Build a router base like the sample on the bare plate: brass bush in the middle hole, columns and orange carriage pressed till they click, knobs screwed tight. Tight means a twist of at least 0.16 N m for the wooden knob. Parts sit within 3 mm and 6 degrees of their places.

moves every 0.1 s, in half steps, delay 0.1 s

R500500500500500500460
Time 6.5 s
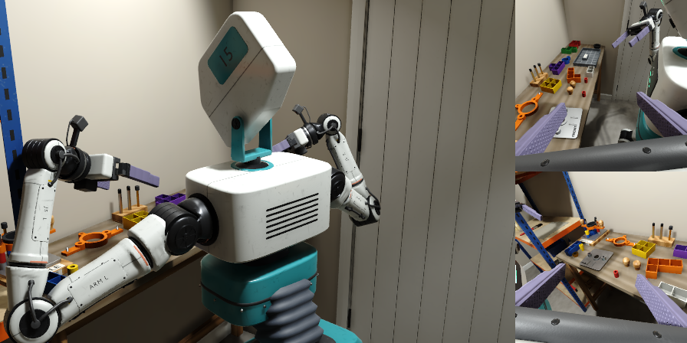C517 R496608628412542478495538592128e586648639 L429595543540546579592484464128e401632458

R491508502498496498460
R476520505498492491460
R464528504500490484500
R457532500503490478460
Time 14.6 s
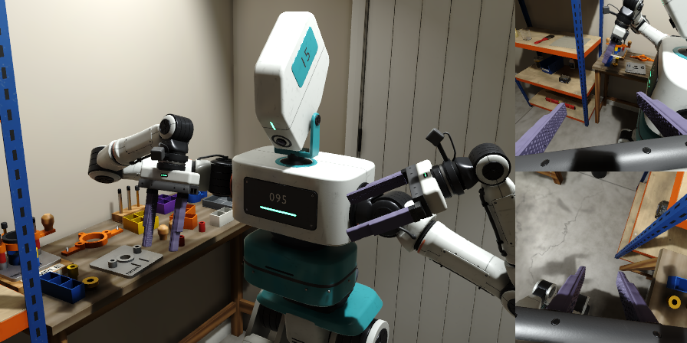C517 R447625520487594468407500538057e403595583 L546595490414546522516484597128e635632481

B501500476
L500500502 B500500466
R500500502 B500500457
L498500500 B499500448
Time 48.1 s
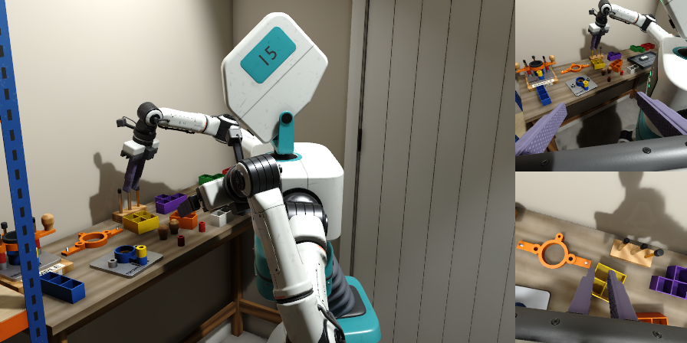C517 R397636659468594515546501589023e475594693 L477595512464546581587484547128e525632436

R470496596502532498500
R476508568502524500500
R487522538502512500500
R495524515502504500500
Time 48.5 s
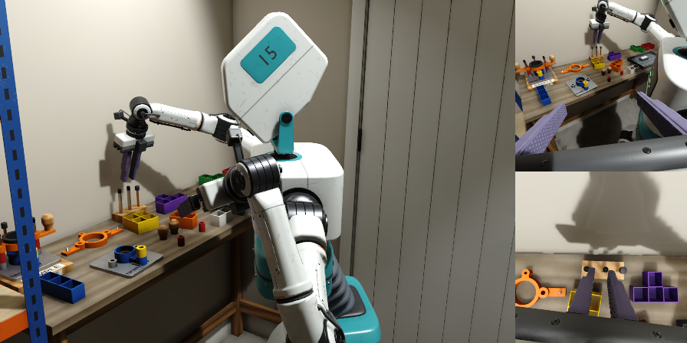C517 R391635680474594522565500576023e475594693 L477595512464546581587484547128e525632436

R497512503
R498504500
hold
hold
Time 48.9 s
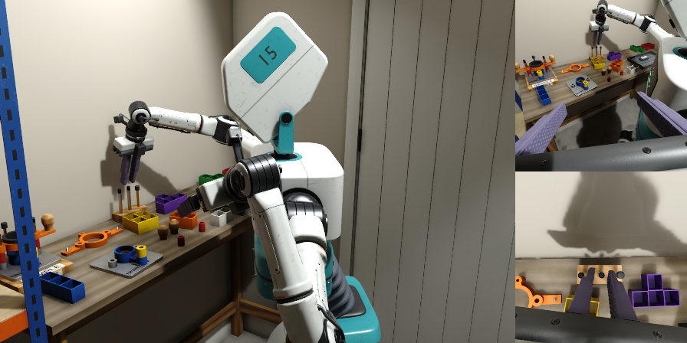C517 R390638682474594523567500574023e475595693 L477595512464546581587484547128e525632436

hold
R500516498
R500532500
R502546502
R502550500
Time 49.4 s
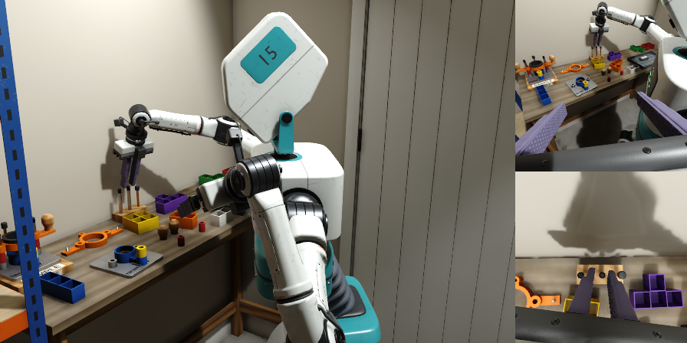C517 R390642682474594523567500575023e475596694 L477595512464546581587484547128e525632436

R500552500
R500552500
R502544500
R502532500
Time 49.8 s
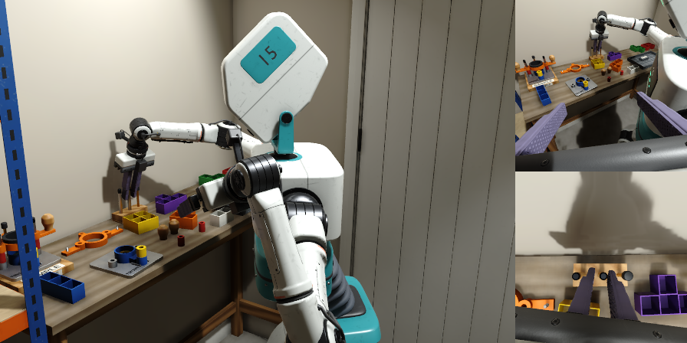C517 R390653682474594523567500575023e476600695 L477595512464546581587484547128e525632436

R500518500
R500506500500502502500
hold
R500498500500500500477
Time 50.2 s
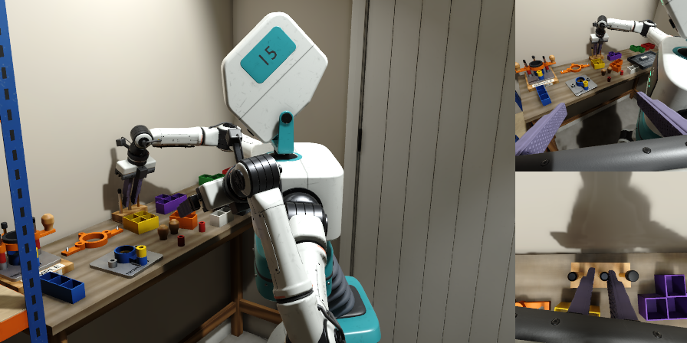C517 R390658682474594523567500574023e477602695 L477595512464546581587484547128e525632436

hold
hold
hold
hold
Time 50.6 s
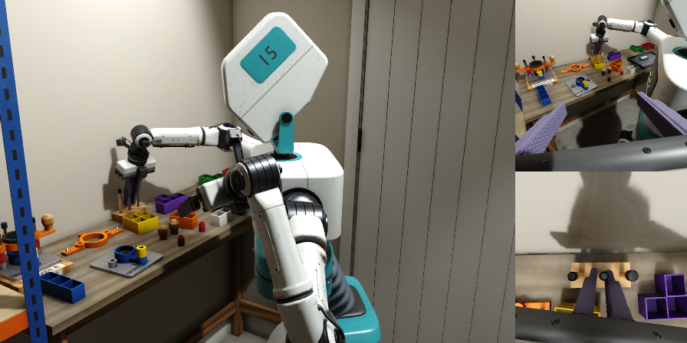C517 R391658682474594523567500574011e477602695 L477595512464546581587484547128e525632436

hold
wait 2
R500478500e498484498
R500450500
R501422494500498500500
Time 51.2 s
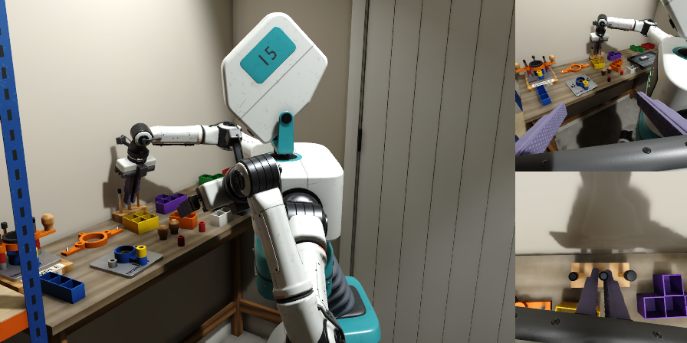C517 R390654682474594524567500574011e477600695 L477595512464546581587484547128e525632436

R504408484500494500500
R511420459500486500500
R520446431500476500500
R526480403500464500500
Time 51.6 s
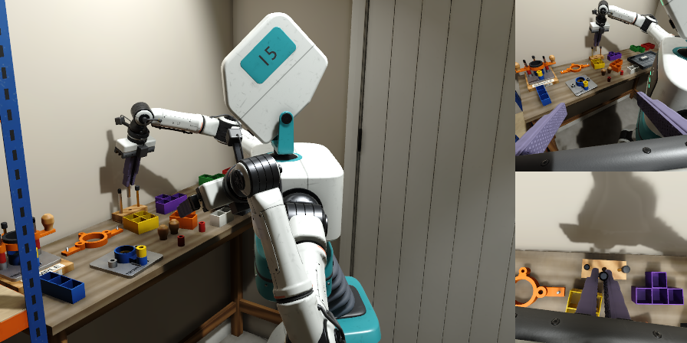C517 R392637676472594521561500579011e476595694 L477595512464546581587484547128e525632436

R532502384500458500500
R536514377500456500500
R539516375498454498500e484496488
R537516373498454498500e481492485
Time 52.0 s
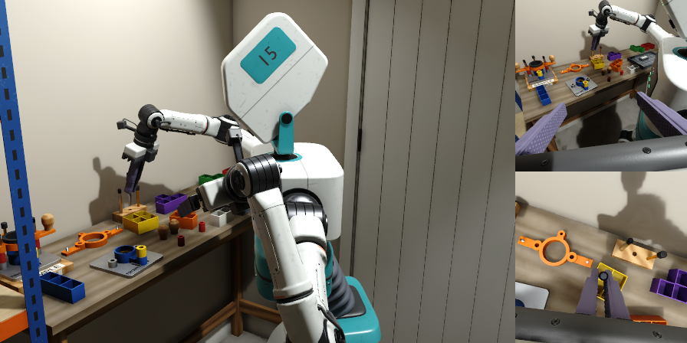C517 R400638651466593512533500594011e475595693 L477595512464546581587484547128e525632436

R537516373498456500500e472492477
R537516373498456500500e467494472
R538514377498456500500
R535514389498458500500
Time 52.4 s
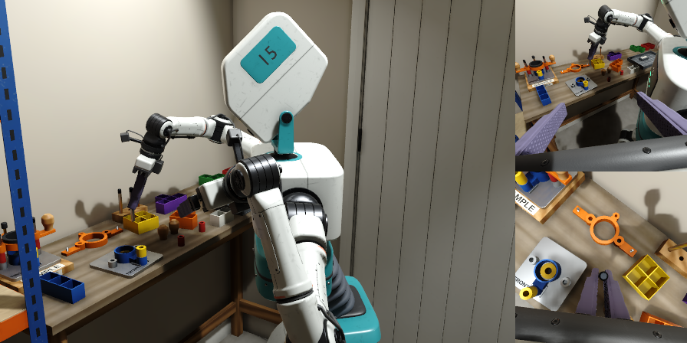C517 R408641623465594500500500600011e469593688 L477595512464546581587484547128e525632436

R529516408498466500500
R518528440500478500500
R509538469500488500500
R505534489
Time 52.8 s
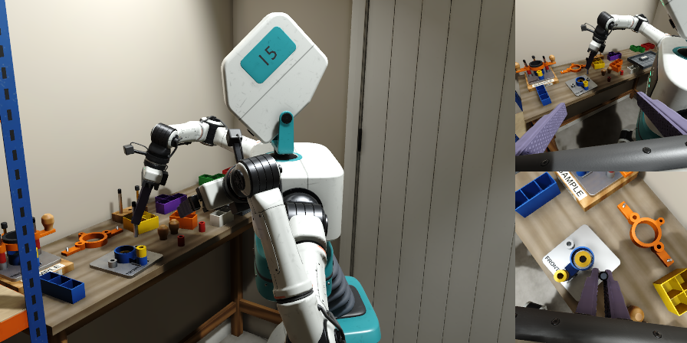C517 R413646606465594493478500598011e462593681 L477595512464546581587484547128e525632436

R500522498
hold
R500502502
hold
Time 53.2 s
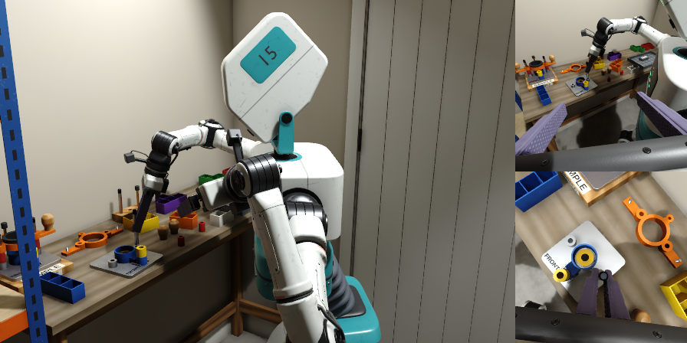C517 R414650606466594492477500597011e462596681 L477595512464546581587484547128e525632436

hold
R500500500
R500504500
R500508498
R500510500
R500512500
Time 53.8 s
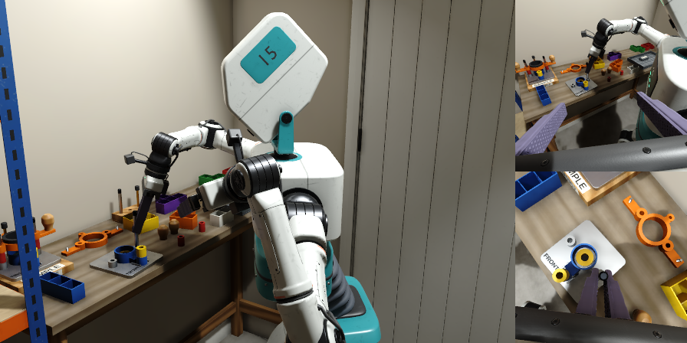C517 R414652605466594492477500597011e462596681 L477595512464546581587484547128e525632436

R500512500
R500512500
R500510500
R500510500
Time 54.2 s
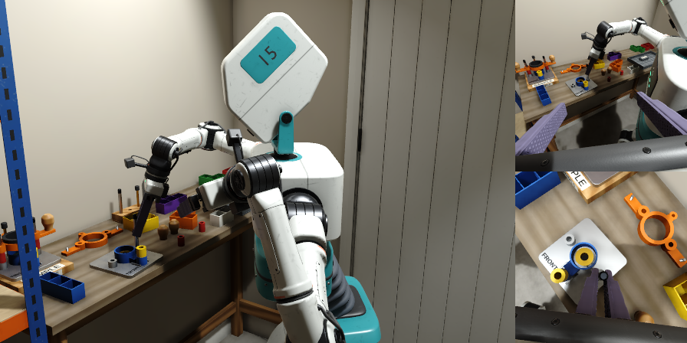C517 R414654605466594492477500597011e461597682 L477595512464546581587484547128e525632436

R500510500
R500508500
hold
hold
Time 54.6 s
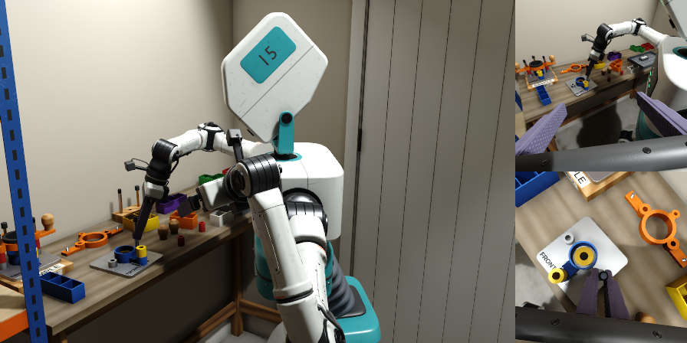C517 R414656605466594492477500597011e461598682 L477595512464546581587484547128e525632436

R500508500
R500516500
R500524500498500500500
R500532500
hold
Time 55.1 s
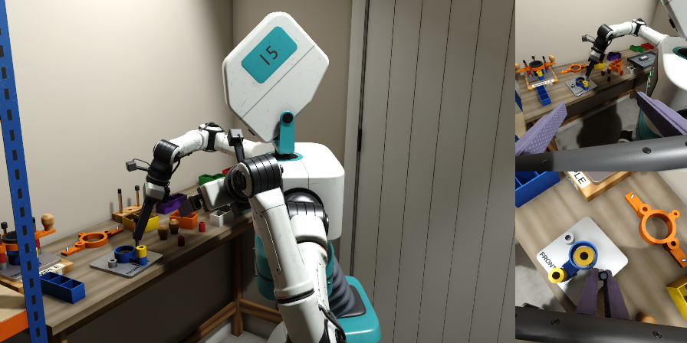C517 R414656605464593491477500597011e462599682 L478595512464546581587484547128e525632436

hold
R500522500e500498500
R500512500e500496500
R500504500
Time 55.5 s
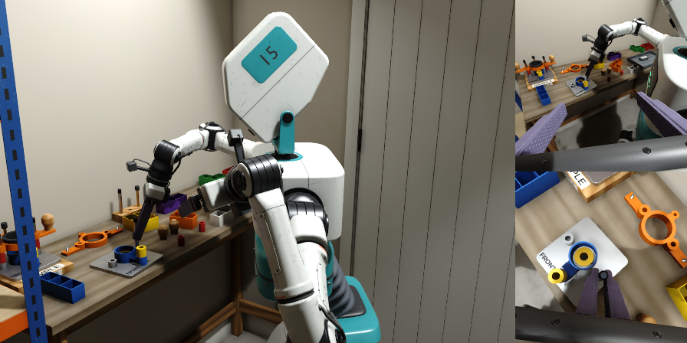C517 R413656605464593491477500597011e462598682 L478595512464546581587484547128e525632436

R500496500
R500494500
hold
hold
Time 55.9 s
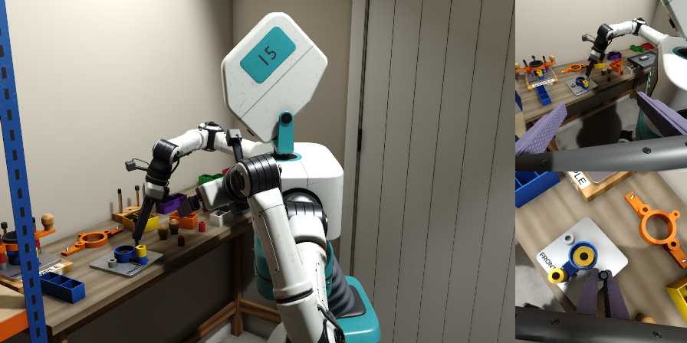C517 R413656605465593491477501597011e462598682 L477595512464546581587484547128e525632436

R502502500
R502506500500500498512
R500506500500500498500
hold
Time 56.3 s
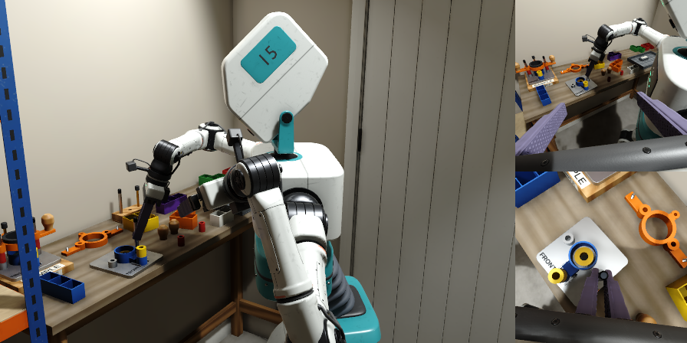C517 R413656605464593492477500597011e462598682 L477595512464546581587484547128e525632436

hold
R502498500
R502478500
R500452500
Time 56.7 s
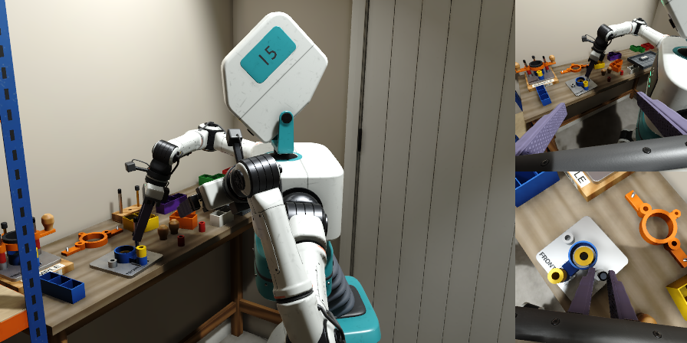C517 R414656606465593491477500597023e462598682 L477595512464546581587484547128e525632436

R500422500
R499400504500500500507
R491402523500506500500
R479422547500510500500
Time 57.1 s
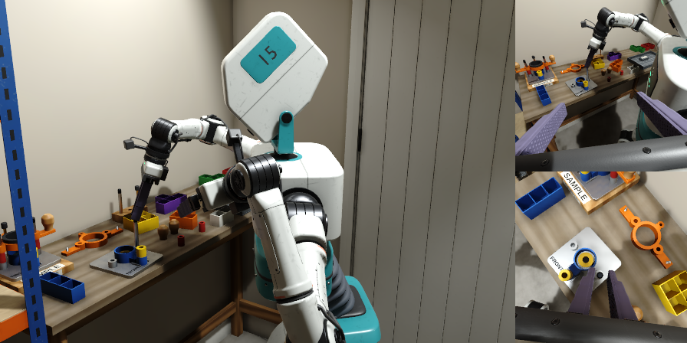C517 R413638606465593491478501597023e462592681 L477595512464546581587484547128e525632436

R466454576500518498500e527488525
R456482603500524498500e534500532
R451500616500526500500e537512537
R450508620502528500500e532516532
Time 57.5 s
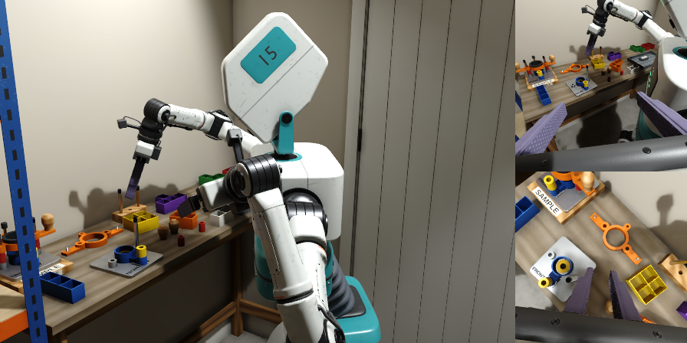C517 R405630625465594496492501600030e468589686 L477595512464546581587484547128e525632436

R450512620502528500500e525514524
R451510618502528500500
R450508620502528500500
R453510617502526500500
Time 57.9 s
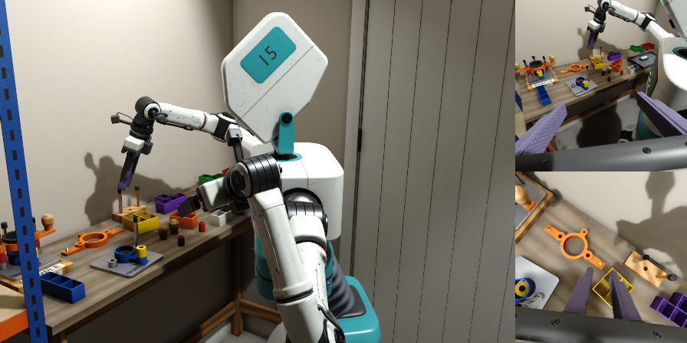C517 R394632651466594504513501599030e473592691 L477595512464546581587484547128e525632436

R458512603502524500500
R464514586502520500500
R475524554502514500500
R488530524
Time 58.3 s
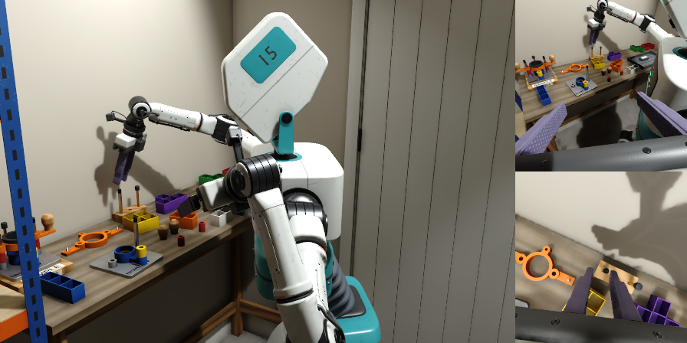C517 R386635672468594510529500596030e474594692 L477595512464546581587484547128e525632436

R496522507
hold
hold
hold
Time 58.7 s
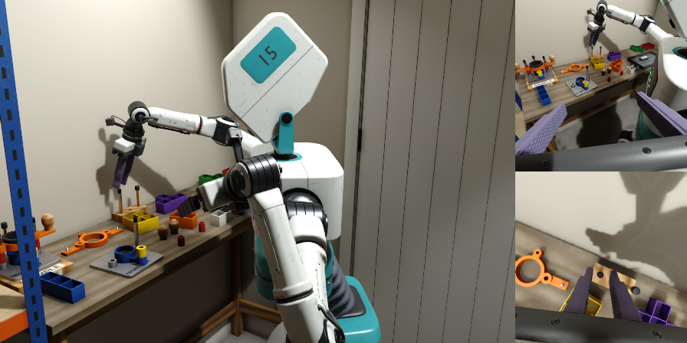C517 R385638674468594511531500595030e474596693 L477595512464546581587484547128e525632436

R500516500
R500532500
R498546500500502502500
R498550500
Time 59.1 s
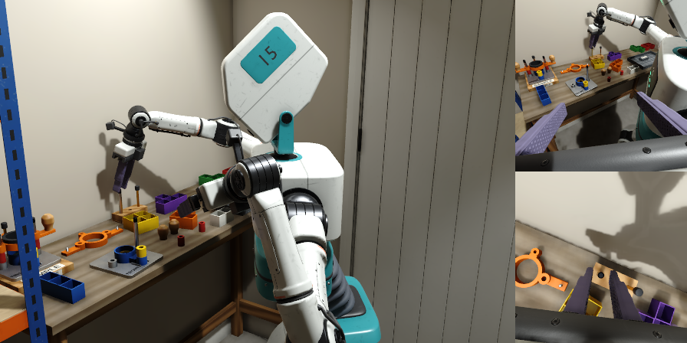C517 R385643674467594511531500595030e475597693 L477595512464546581587484547128e525632436

R500554498
R500552500e507510506
R500544500
R500532500
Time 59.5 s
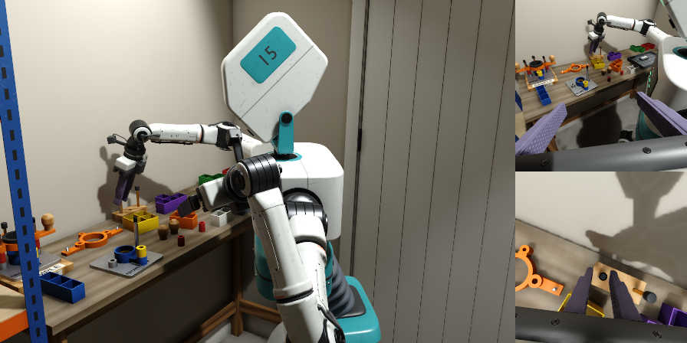C517 R385654674467594511531500595030e476600695 L477595512464546581587484547128e525632436

R500518500
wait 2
R500498500500500500470
R500500500
hold
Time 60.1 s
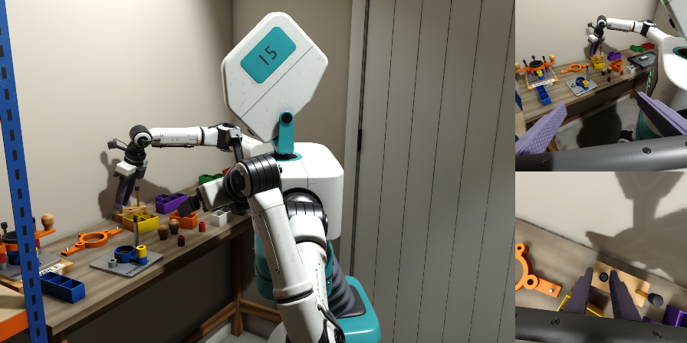C517 R385658674467594511531500595030e476602695 L477595512464546581587484547128e525632436

hold
hold
hold
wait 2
R500478498
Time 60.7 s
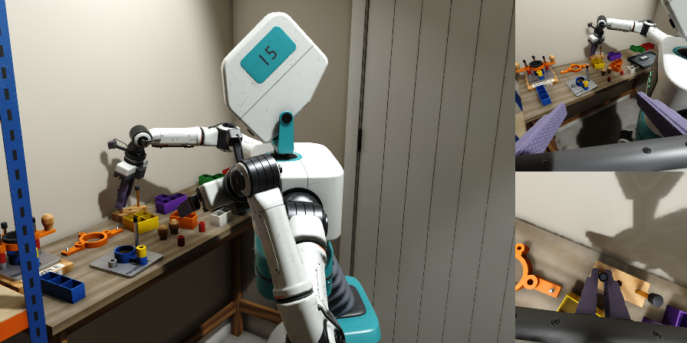C517 R385658674467594511532500595011e476602695 L477595512464546581587484547128e525632436

R500450498
R499420494500498502500
R502408484500496500500
R507420459500492500500
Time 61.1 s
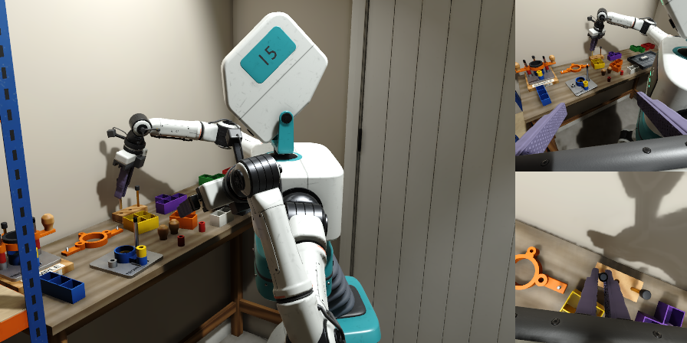C517 R385645673466593510530500595011e476599694 L477595512464546581587484547128e525632436

R512444429500484500500
R516476403500478500500
R520500384500474500500e481490483
R522512374500472500500e476488478
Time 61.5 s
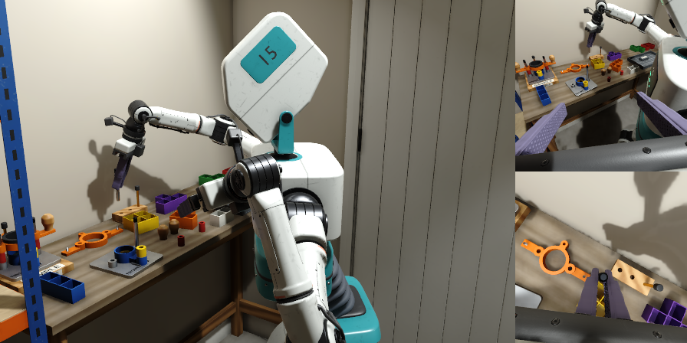C517 R388636656465593506518500598011e472595691 L477595512464546581587484547128e525632436

R523512372498472500500
R523512372498472500500
R522514374498472500500
R522512374500472500500
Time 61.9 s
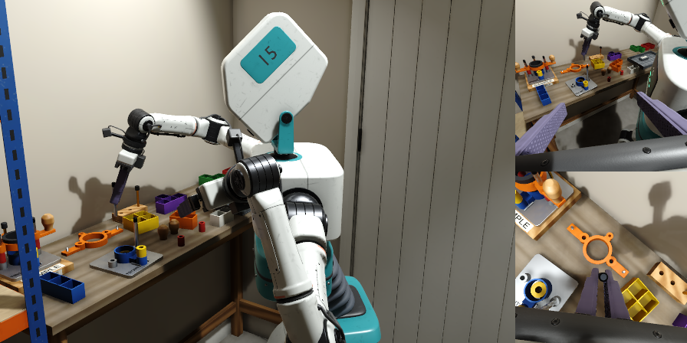C517 R393638628464593499496500600011e466593685 L477595512464546581587484547128e525632436

R522512374500472500500
R522512374498472500500e458494443
R522512376498472500500e460492440
R521512388500474500500e465492439
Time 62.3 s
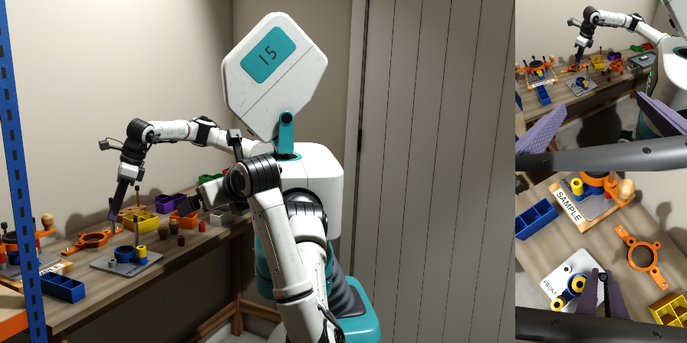C517 R398641600466594491476500597011e456592673 L477595512464546581587484547128e525632436

R517516407500478500500
R509526441498486500500
R505536470498494500500
R502532490
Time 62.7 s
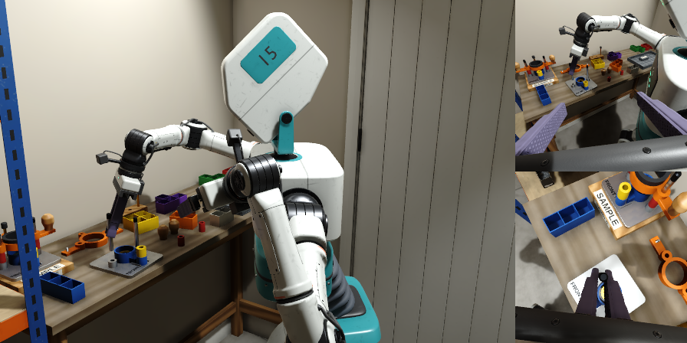C517 R401646583468594487463500593011e450592662 L477595512464546581587484547128e525632436

R500520498
R502510502
hold
R500500500
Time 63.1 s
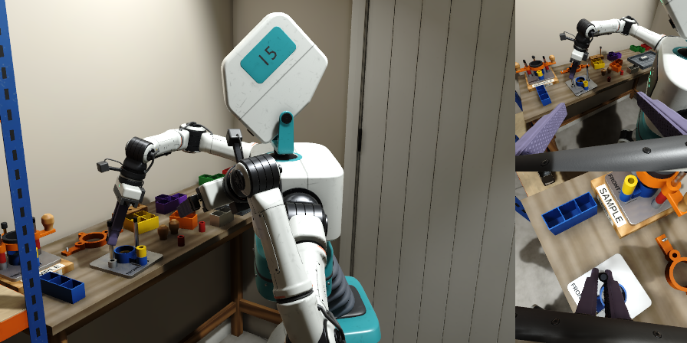C517 R401650582467594486462500593011e449594662 L477595512464546581587484547128e525632436

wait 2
R500504500
R500508500500498502500
R500510500
R500510500
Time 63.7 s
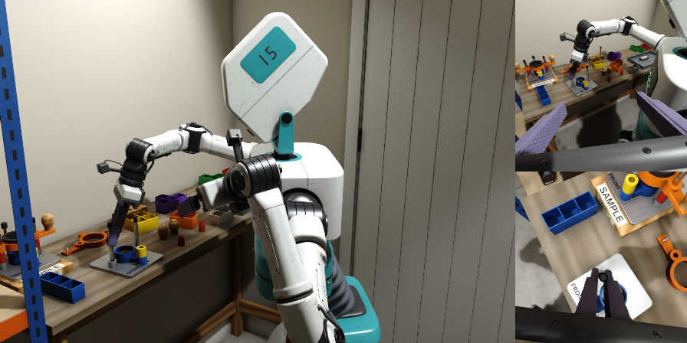C517 R401651582467593486462500592011e449595662 L477595512464546581587484547128e525632436

R500512500
R500514500
R498514500
R500510500
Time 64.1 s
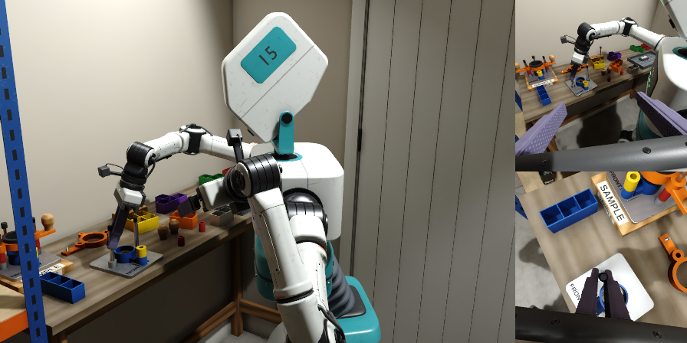C517 R401654582467593486462500592011e449596662 L477595512464546581587484547128e525632436

R500510500
R500508500
hold
hold
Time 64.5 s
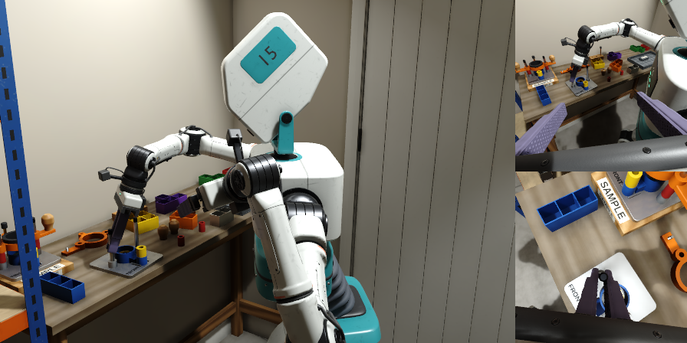C517 R401656582467593486462500592011e449597662 L477595512464546581587484547128e525632436

R500508500
R500516500
R500524500
R498532500
R498534500
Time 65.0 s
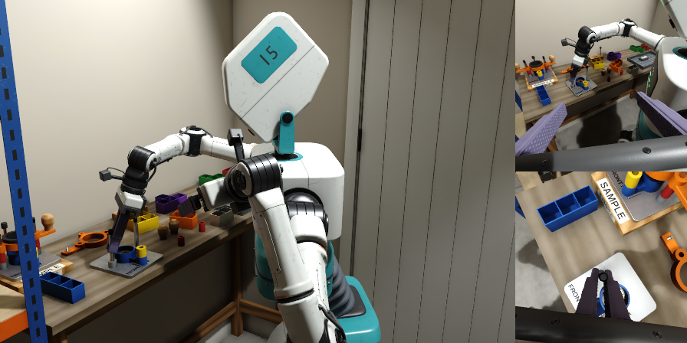C517 R401656582466593486462500592011e449598662 L478595512464546581587484547128e525632436

R500532500
R500522500
R500512500
R500504500
